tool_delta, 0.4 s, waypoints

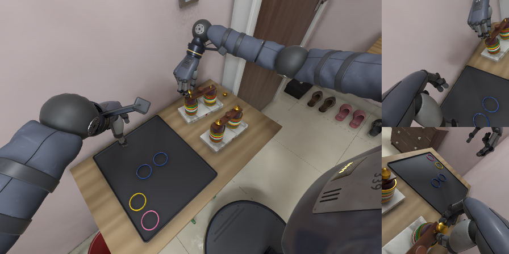R -24 496 530, 0 100 0, -64 0 -77, 17, tips 15 30 124, 24 63 125, 7 61 125, -10 43 56, -22 42 51. L -199 393 265, 0 100 0, 27 0 -96, 64, tips 15 -7 124, 24 -86 126, 6 -86 126, -10 -40 66, -21 -38 59. Base. Camera 645, -3 82 57, 100 3 0

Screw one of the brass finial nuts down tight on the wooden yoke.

R505494509500500500485t501510497i499494498m500495498r500500500l501499501 L501500500500500500499t500500500i500500500m500501500r500500500l501500499
